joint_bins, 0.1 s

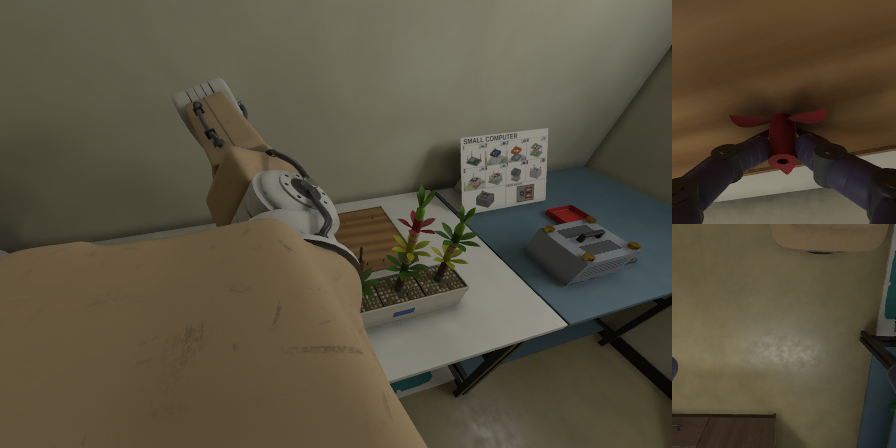R joints 126 22 -103 103 -83 32 79, 366 -181 307, 0 0 -100, 0 100 0, 126, tips 0 -74 146, 0 74 147. L joints 57 114 -135 94 3 -16 56, -6 758 32, 11 48 -87, -97 23 1, 12, tips 0 14 145, 0 -15 146. Torso joints 517. Base. Head 77 40. Camera 37 85 616, 17 74 -65, 97 -23 0

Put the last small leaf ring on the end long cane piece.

128 128 128 128 128 128 128 255 128 128 128 128 128 128 128 128 128 128 128 128 128 0 128 128 128 128 128 128 128 128 128 128 128 128
